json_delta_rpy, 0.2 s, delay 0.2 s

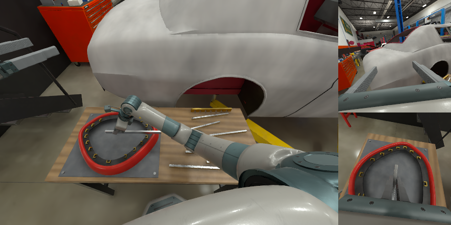R 577 153 110, 17 52 -84, 95 -31 1, 12. L 673 256 545, 73 -68 -7, -68 -73 -1, 128. Base. Camera 129 -21 732, 60 -19 -77, -30 -95 0

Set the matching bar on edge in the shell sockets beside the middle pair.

{"right": {"position": {"x": -2.0, "y": 0.8, "z": -1.6}, "grip": 0.00}}
